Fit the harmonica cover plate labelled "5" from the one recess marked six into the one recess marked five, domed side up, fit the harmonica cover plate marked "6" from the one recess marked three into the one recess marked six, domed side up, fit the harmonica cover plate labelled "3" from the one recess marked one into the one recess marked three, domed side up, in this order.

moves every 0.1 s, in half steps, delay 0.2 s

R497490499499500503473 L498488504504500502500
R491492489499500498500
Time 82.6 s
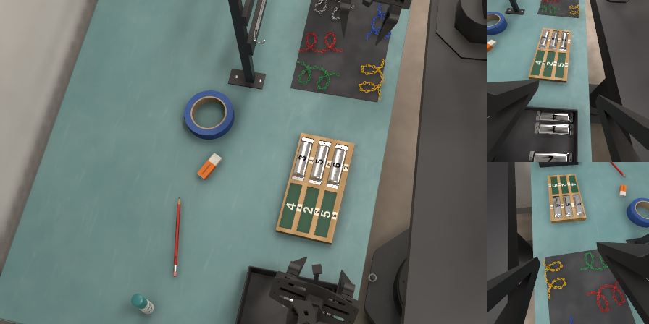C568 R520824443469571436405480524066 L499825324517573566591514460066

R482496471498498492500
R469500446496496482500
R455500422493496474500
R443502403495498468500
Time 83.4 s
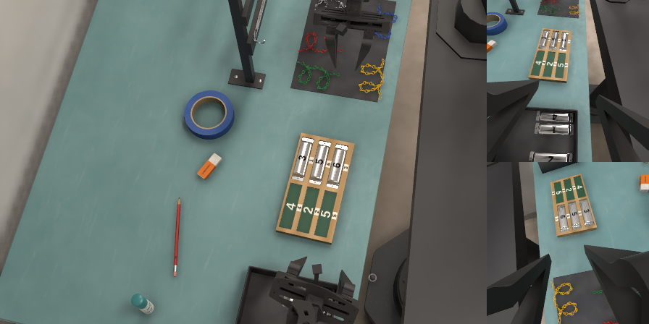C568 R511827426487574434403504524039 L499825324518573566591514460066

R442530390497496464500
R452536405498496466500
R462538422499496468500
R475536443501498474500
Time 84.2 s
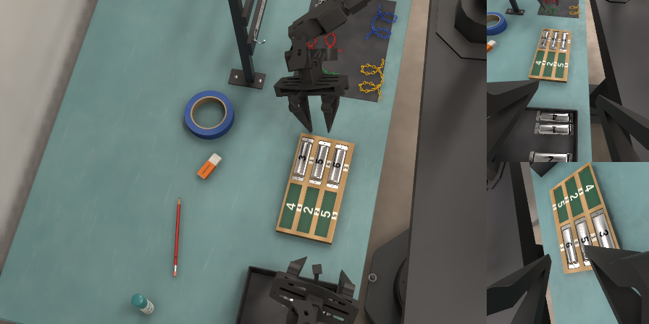C568 R499841399517573434412541523039 L499825324518573566591514460066

hold
R495488491
R494504487498502501500
R496524482
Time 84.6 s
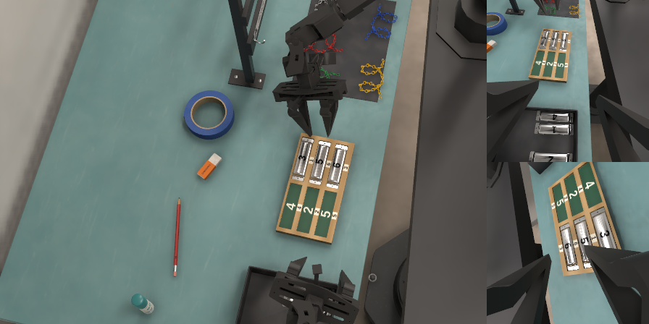C568 R498843399518573434412542522039 L499825324518573566591514460066

R491542470496506500500
R492554463492506502500
R493556462491508501500
R495550465493508500500
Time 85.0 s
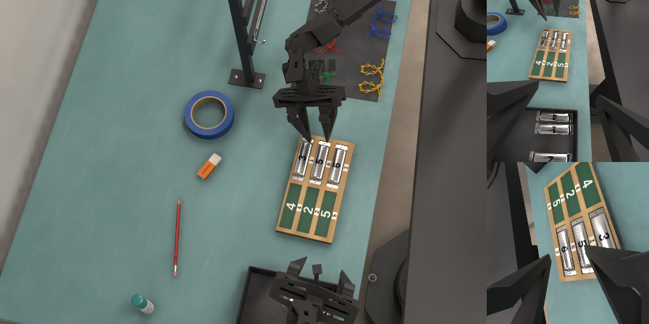C568 R498848396517572433413542523039 L499825324518573566591514460066

R497536472495508499500
R499526479496506500500
hold
R499502491
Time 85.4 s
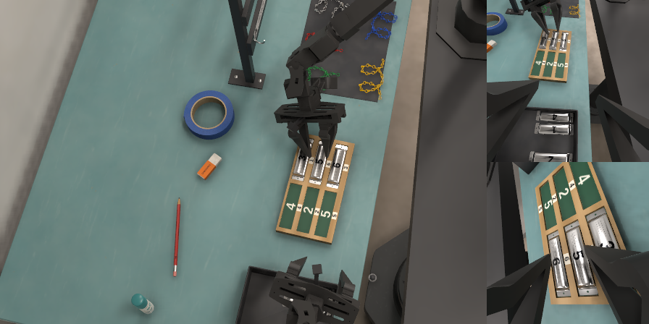C568 R497857392515570431414544525039 L499825324518573566591514460066

hold
hold
R500498496498500501500
R502504496499500498500
R500512500
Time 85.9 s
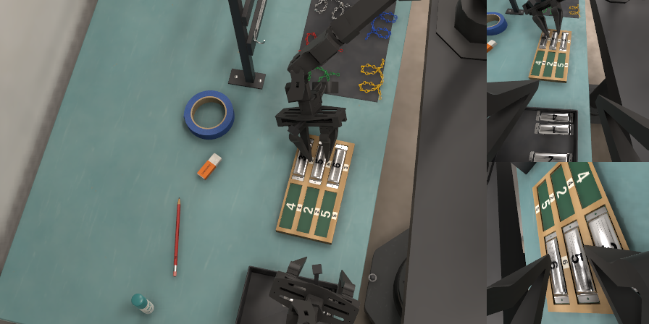C568 R497858391515570430414544526039 L499825324518573566591514460066

R498516504501502497500
R498510504501502497500
R498508504
hold
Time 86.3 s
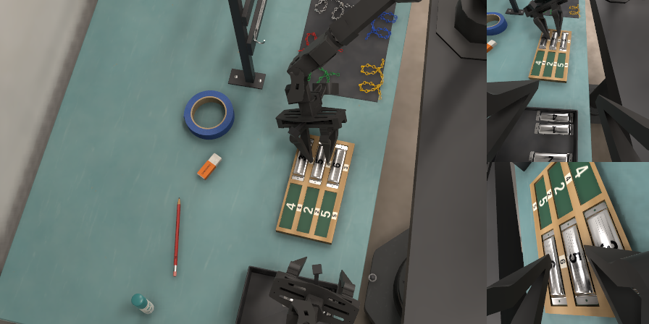C568 R497860391516570430414545526038 L499825324518573566591514460066

hold
R503508498502500499497
R506508491502498499500
R510506489502498499497
hold
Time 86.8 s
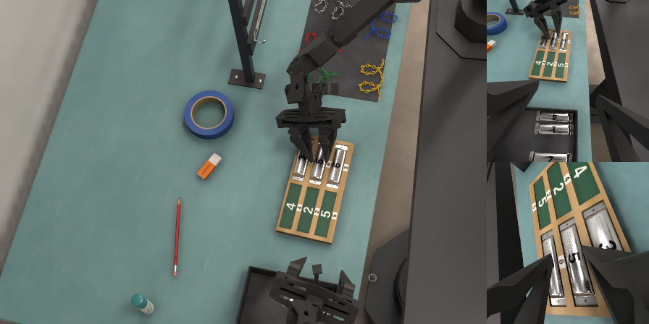C568 R497861391515569430415545526035 L499825324518573566591514460066

R508504490502498499497
hold
R505498492
hold
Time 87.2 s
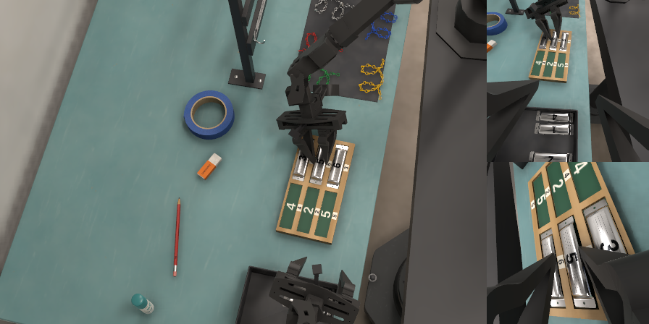C568 R498862390516570430415546526028 L499825324518573566591514460066

hold
R502482492499498503497
R502468492499498505500
R502462492497498507497
R503458493
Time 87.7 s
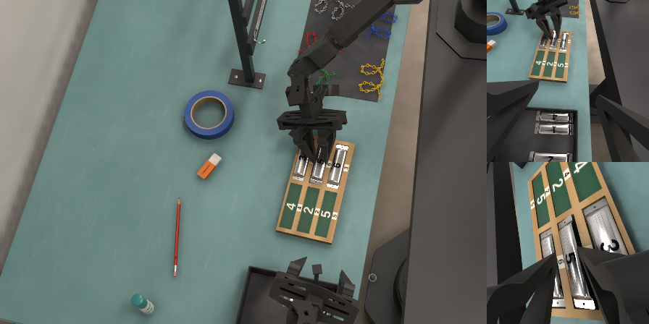C568 R498862390516570431415546526025 L499825324518573566591514460066

R503458493
R502460496
hold
hold
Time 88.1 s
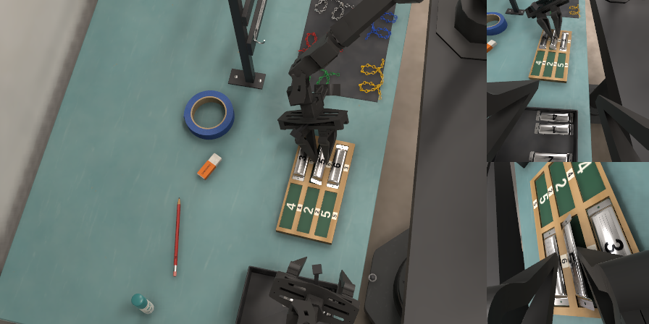C568 R499861390517570431415545525022 L499825324518573566591514460066

R499466494496500505497
hold
hold
hold
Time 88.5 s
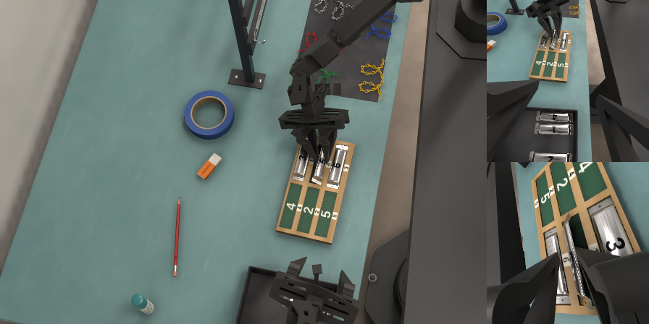C568 R499860390517570431415545525019 L499825324518573566591514460066

hold
R499464491497500507497
R501462490
R502462487495498508497
hold
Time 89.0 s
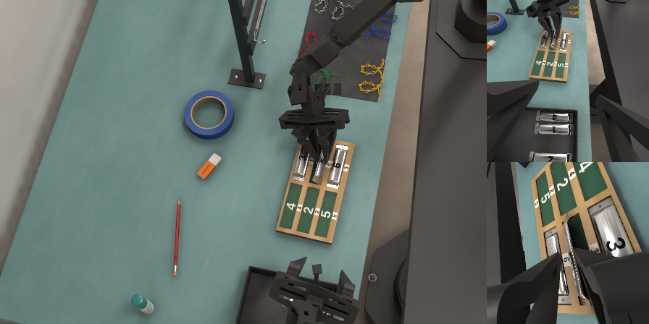C568 R499860390517570431415545525016 L499825324518573566591514460066

R498466492495498508497
hold
R496466493496500505497
hold
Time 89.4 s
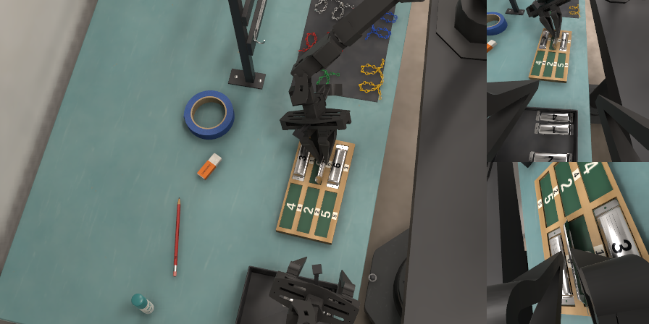C568 R500860390517570431414545524010 L499825324518573566591514460066

R496468493496500505497
hold
R494466494
R491456496497500507500
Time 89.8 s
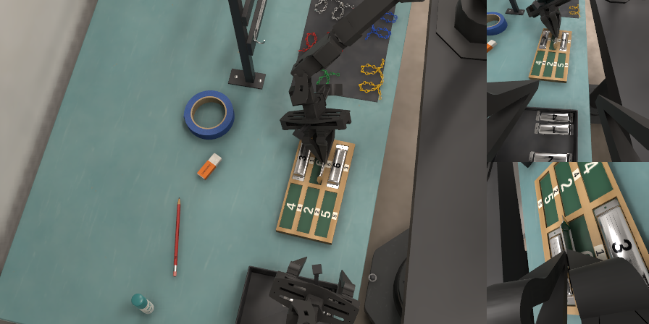C568 R500860390517570431414545525001 L499825324518573566591514460066

R487444494
R485440476496498500506
R487442452494498494500
R493448420492498484500
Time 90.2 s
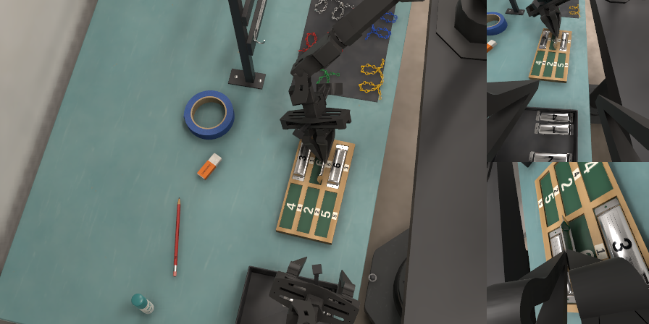C568 R500859390518570431415546525001 L499825324518573566591514460066

R502466396491496473500
R507478388488496470500
R507484395489496474500
R503492416490498480500
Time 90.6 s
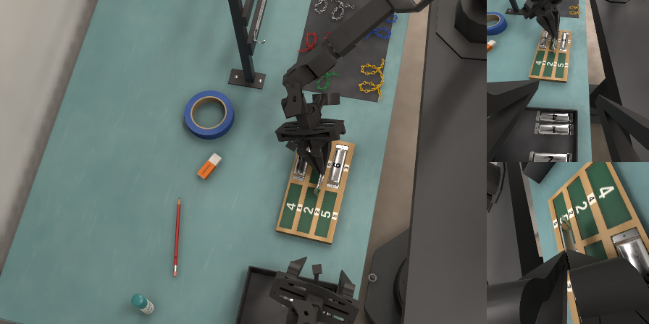C568 R499853379525566429421556524002 L499825324518573566591514460066

R502496433492500486500
R499498452
R497496464
R495494473497502502500
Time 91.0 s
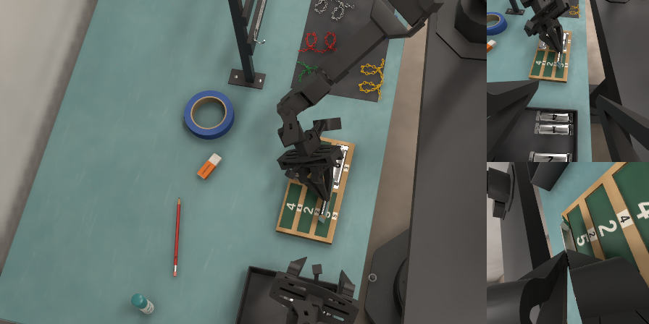C568 R501855366534560428428566521002 L499825324518573566591514460066

R495490480
hold
hold
hold
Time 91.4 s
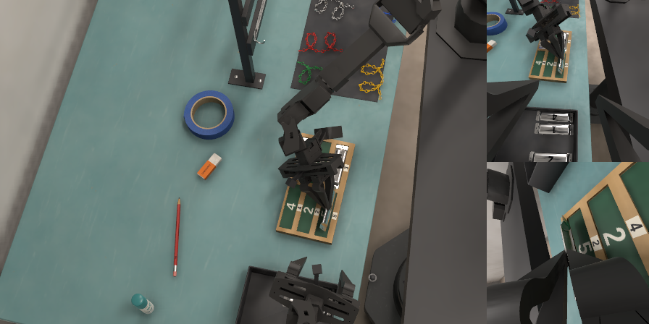C568 R501857363535560428429567522002 L499825324518573566591514460066

R492482491
hold
R493488488
R492492486495500503500
R492496484
R494494483
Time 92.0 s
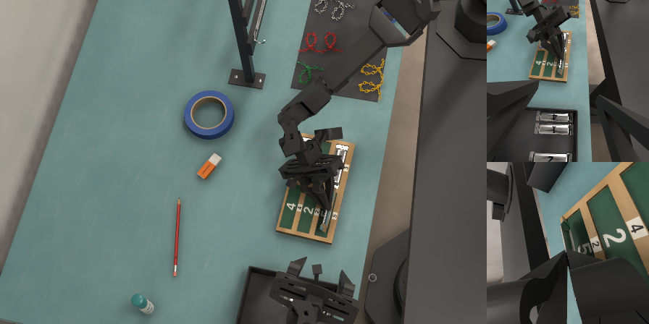C568 R501858363534560428429567522002 L499825324518573566591514460066

R495490480
R498490478
R500490477
R502490476
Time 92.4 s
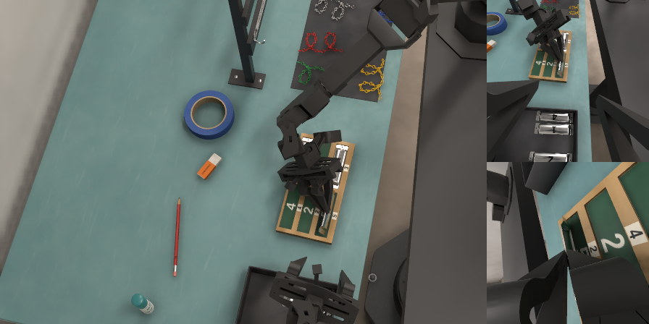C568 R500859361534559427429567521002 L499825324518573566591514460066

R503484482
R500476488499500505506
R500474493
hold
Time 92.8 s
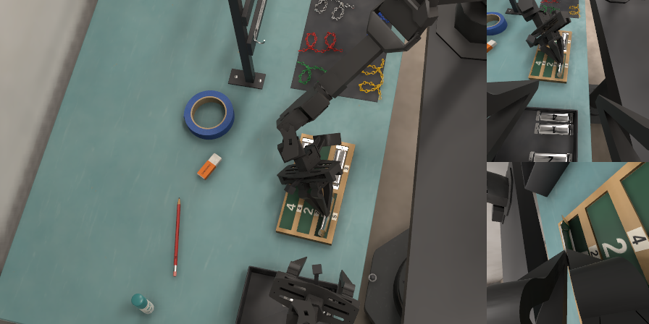C568 R500859360534559427429567521002 L499825324518573566591514460066

hold
hold
hold
R500474493498498504527
hold
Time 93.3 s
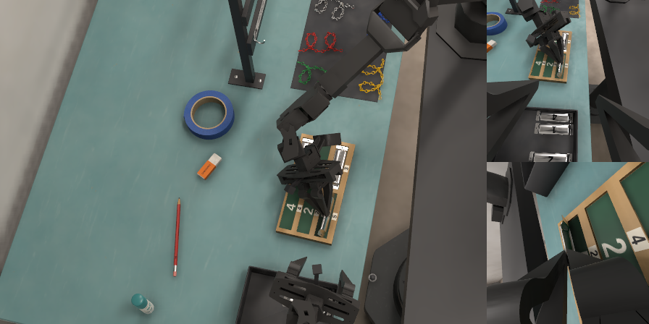C568 R500859360534559427429567521002 L499825324518573566591514460066

hold
hold
hold
hold
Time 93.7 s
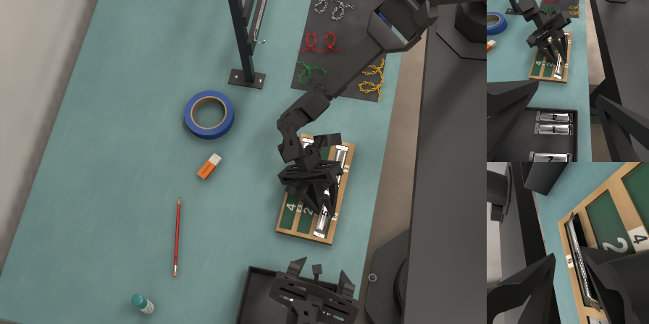C568 R501859360534559427429567521029 L499825324518573566591514460066

R492472495496502505500
R485472502496504505500
R479472508
R477472512498506504500
R481472507498504504500
R497472495498500504500
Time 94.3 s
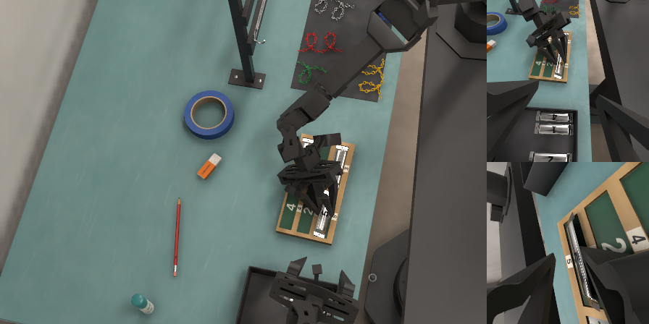C568 R500860360534560427429567522029 L499825324518573566591514460066

R507472484496498505500
R510472482496496505500
R504472488496498505500
R490472499496502505500
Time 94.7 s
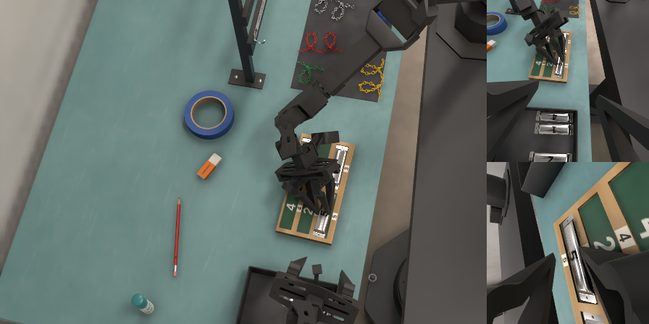C568 R499860361533560427429567523029 L499825324518573566591514460066

R479472508
R473472514496506505500
R475470513
hold
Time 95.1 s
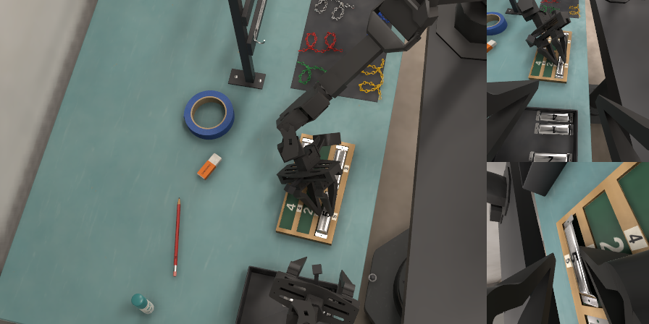C568 R500860361534560427429567522029 L499825324518573566591514460066

hold
R482472504498502504511
R477470509499500503500
R478452525501500509500
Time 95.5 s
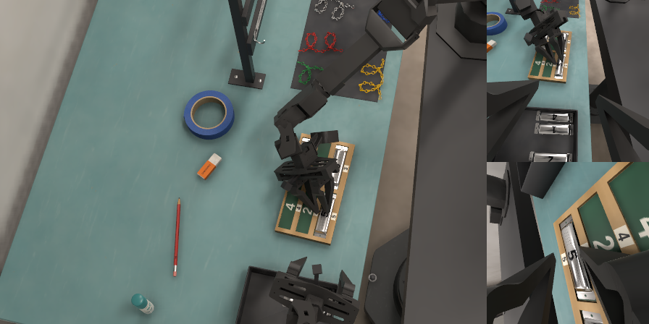C568 R498860362533560427429567523028 L499825324518573566591514460066

R484430543500500516500
R501424567504498526500
R517422586506496534500
R527444594509496534500
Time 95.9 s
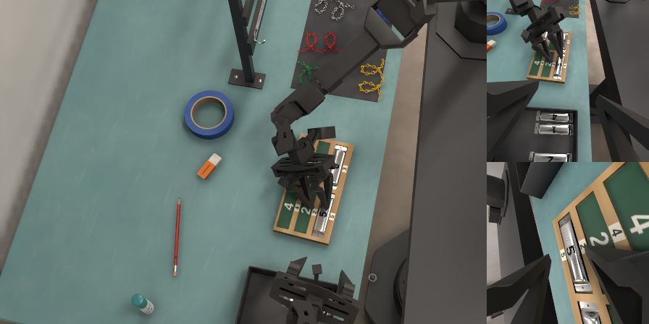C568 R497858365533561428429566524039 L499825324518573566591514460066

R530468592511498533500
R530484576508500528500
R528492558506500525500
R520494537504500518500
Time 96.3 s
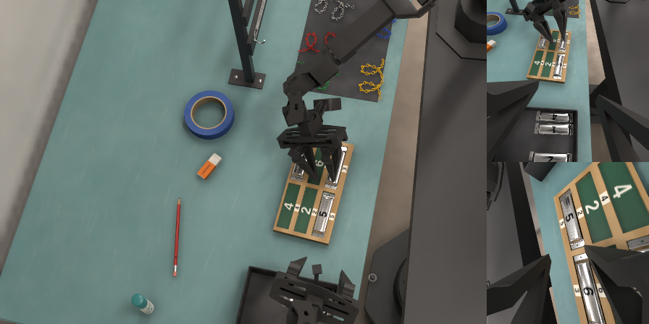C568 R501853379525570433419553525039 L499825324518573566591514460066

R511494522
R502488511
hold
R494474501498502508500
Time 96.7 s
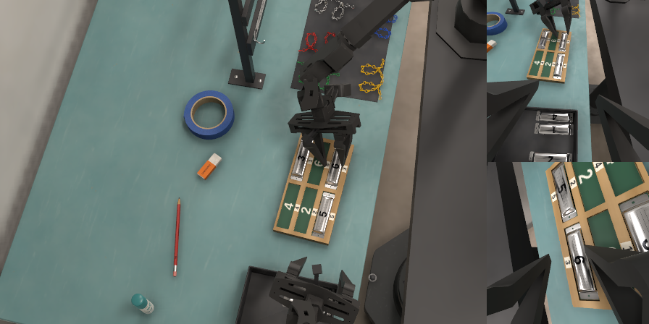C568 R506857387520575436415545526039 L499825324518573566591514460066

hold
hold
R496486498498500504500
R500504500500500500500
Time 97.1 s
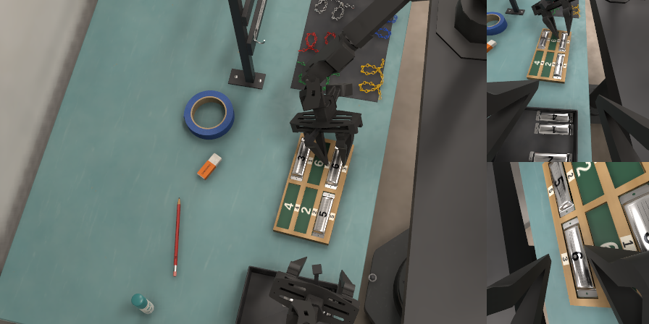C568 R506858388519575437414544527039 L499825324518573566591514460066

R501514502501502497500
R500522504501502495500
R499516505
hold
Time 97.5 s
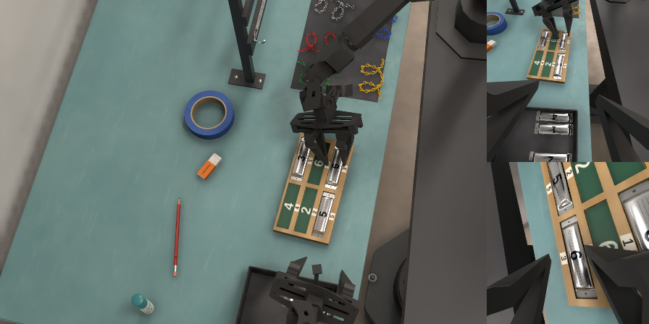C568 R506860388520576437415544527039 L499825324518573566591514460066

hold
R503506498502500499497
R508506493502498499500
R509506492502498499497
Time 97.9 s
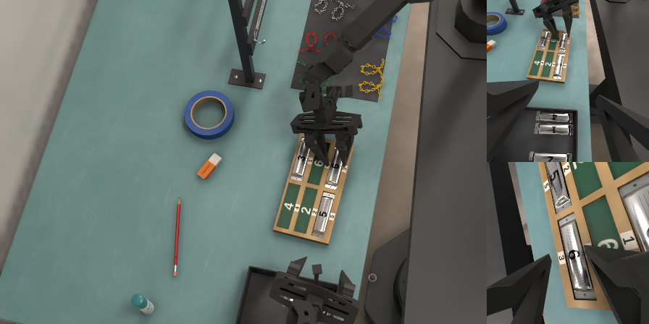C568 R506861388520575437415545527038 L499825324518573566591514460066

hold
R508502493500498500497
R502498496
R501496497500500500497
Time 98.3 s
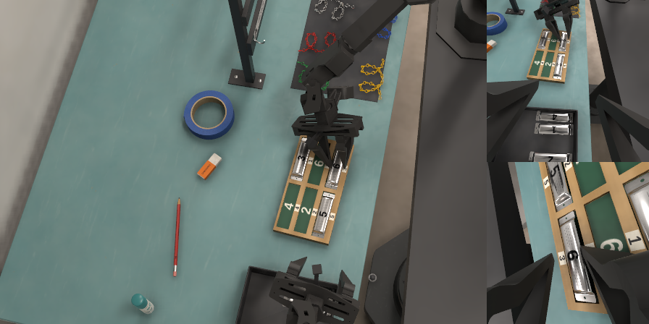C568 R507862388521575438415546527029 L499825324518573566591514460066

hold
hold
R500480496498500504497
R497466495497500507500
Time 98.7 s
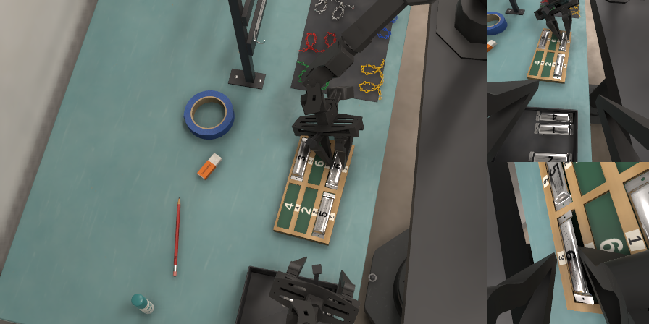C568 R507862388521576438415546527026 L499825324518573566591514460066

R499462494497500507497
R500458496
R500458496
R500462496
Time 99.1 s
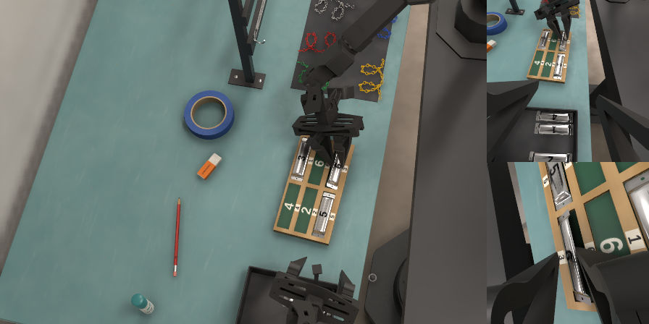C568 R508861388521576438415546527020 L499825324518573566591514460066

hold
R500468496
R500468496
hold
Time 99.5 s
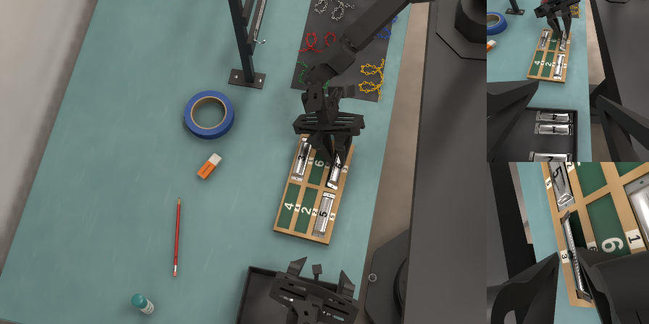C568 R508860388521576438415545527020 L499825324518573566591514460066

hold
hold
R502468492496498505497
R504468488
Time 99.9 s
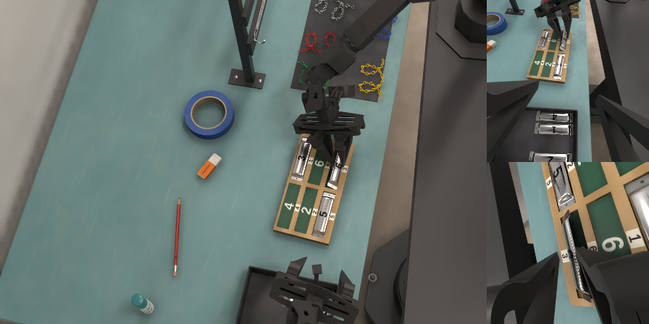C568 R508860388521576438415545527020 L499825324518573566591514460066

R506468487496496505497
hold
R501468490494498506497
hold
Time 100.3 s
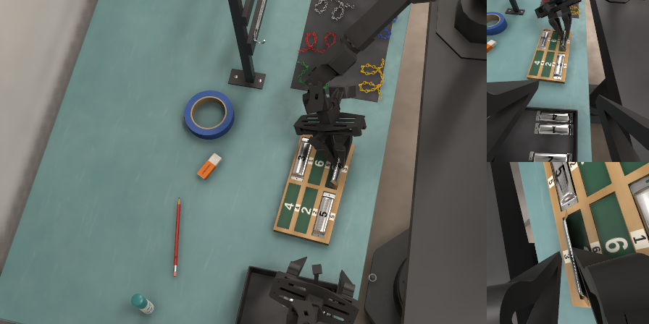C568 R509860387521576438415545526014 L499825324518573566591514460066

R496468493495500508497
R497468495497500507500
R496468493497500507497
hold
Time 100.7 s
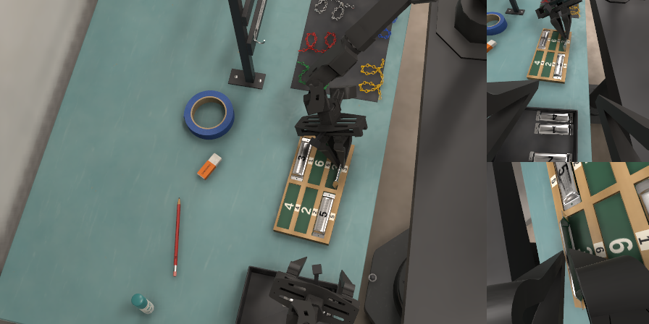C568 R509860387522576438415545525007 L499825324518573566591514460066

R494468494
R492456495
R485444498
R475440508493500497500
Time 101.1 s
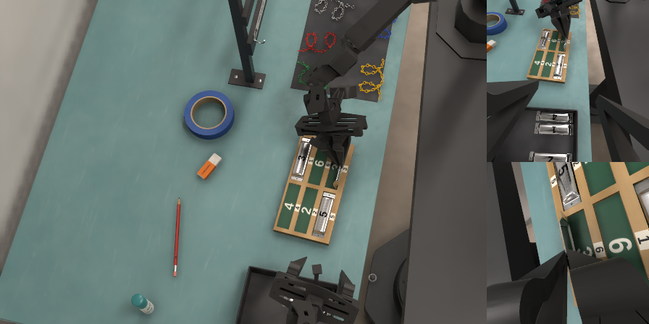C568 R509860387522576438415545526002 L499825324518573566591514460066

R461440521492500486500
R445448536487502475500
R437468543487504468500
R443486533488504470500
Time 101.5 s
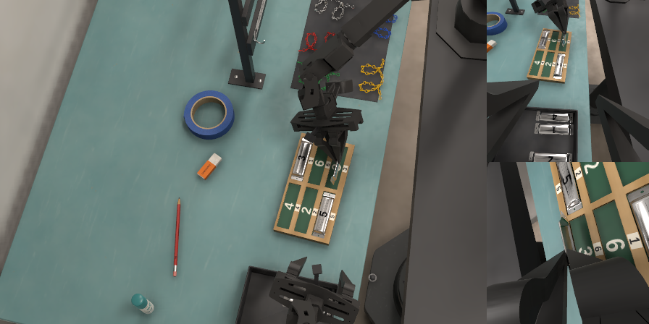C568 R507854389526574437417550524002 L499825324518573566591514460066

R454496516490504476500
R473502493
R488502479
R494498475
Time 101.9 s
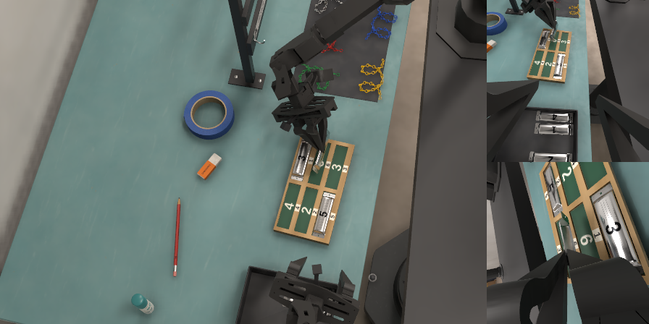C568 R499855395537565434428565524002 L499825324518573566591514460066

R496494479
R494490483
hold
hold
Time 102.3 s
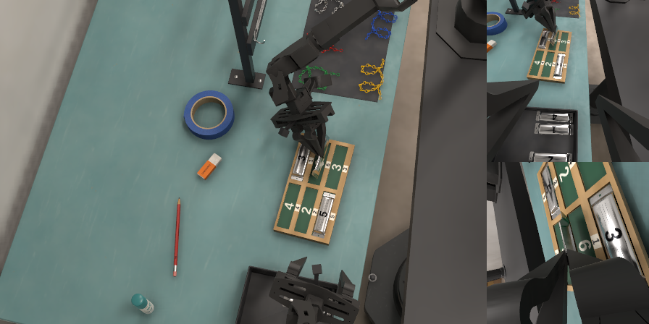C568 R499857392538564433429567523002 L499825324518573566591514460066

hold
R498498492
R502508492498500501500
R504514491
R504512488
R500502484
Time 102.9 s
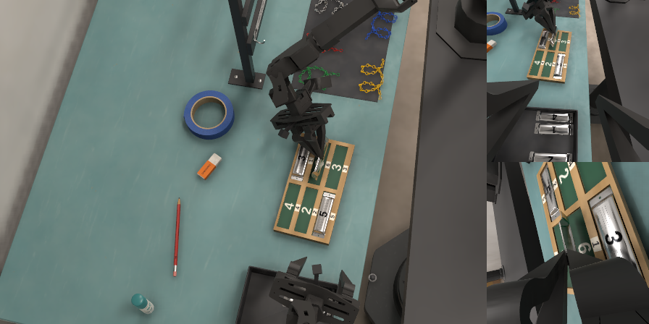C568 R499857392538564433429566523002 L499825324518573566591514460066

R495496480498502504500
R494494475
R496494474
R499488479498498504500
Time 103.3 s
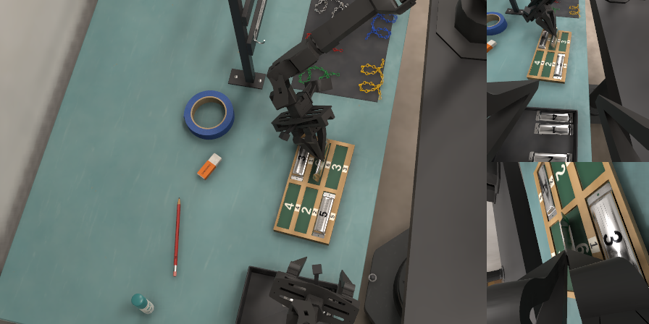C568 R499859391538563433429567523002 L499825324518573566591514460066

R502482485
R502480487
R501480490498498504500
hold
